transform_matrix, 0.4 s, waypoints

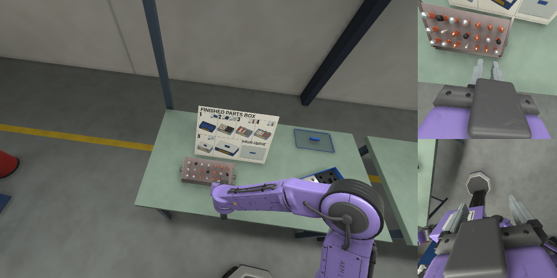R 353 -236 1441, 0 0 -100, 0 -100 0, 94. L 108 680 1019, 34 37 -87, 73 -68 0, 21. Base. Camera -107 539 1795, 33 41 -85, 83 -56 5
right matrix: 1.000 0.001 0.001 0.353 0.001 -1.000 0.002 -0.236 0.001 -0.002 -1.000 1.441; gripper: 0.094
left matrix: 0.589 0.734 0.338 0.108 0.634 -0.679 0.370 0.680 0.501 -0.004 -0.866 1.019; gripper: 0.021
base: 0.000 0.000 0.000

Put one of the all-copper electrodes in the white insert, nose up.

right matrix: 1.000 0.001 0.001 0.353 0.001 -1.000 0.000 -0.235 0.001 0.000 -1.000 1.441
left matrix: 0.566 0.758 0.324 0.140 0.653 -0.653 0.384 0.719 0.502 -0.006 -0.865 0.924
